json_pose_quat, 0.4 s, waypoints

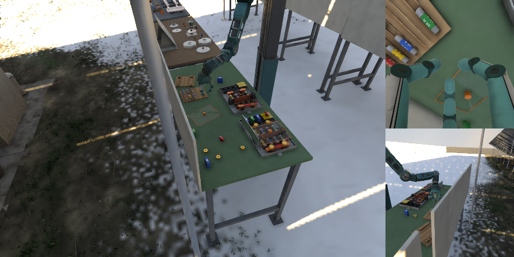R 395 304 940, 3 0 -100, -55 83 -1, 33, tips 0 -25 152, 21 12 153, -22 13 152. Base. Camera 409 1679 1890, 6 -72 -69, -100 1 -9
{"arm": {"position": [0.395, 0.304, 0.940], "rotation": [0.015, -0.289, 0.957, -0.002], "gripper": 0.033, "thumb": [0.000, -0.025, 0.152], "index": [0.021, 0.012, 0.153], "middle": [-0.022, 0.013, 0.152]}, "base": [0.000, 0.000, 0.000]}

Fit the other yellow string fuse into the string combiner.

{"arm": {"position": [0.461, 0.270, 0.936], "rotation": [0.004, -0.633, 0.774, -0.001], "thumb": [0.000, -0.025, 0.153], "middle": [-0.021, 0.012, 0.152]}}
